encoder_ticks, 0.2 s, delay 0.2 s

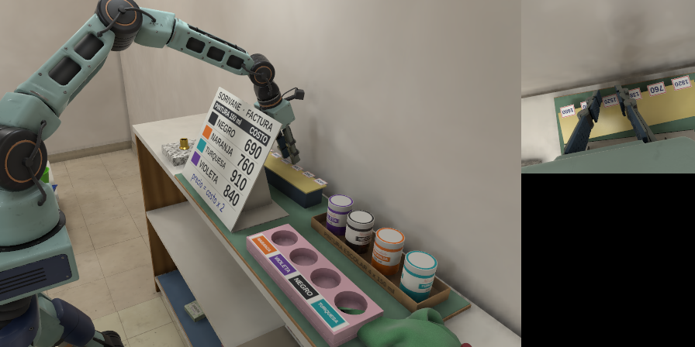R joints -38 56 -45 75 49 43 161, 725 131 81, 39 2 -92, 4 -100 0, 33. Torso joints 362. Base. Camera 69 -786 597, 46 76 -46, 86 -51 1
1618,2690,1531,2907,2606,2536,3877,33,362,0,0,2048

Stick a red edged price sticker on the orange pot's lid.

1612,2677,1516,2903,2600,2556,3881,30,362,0,0,2048
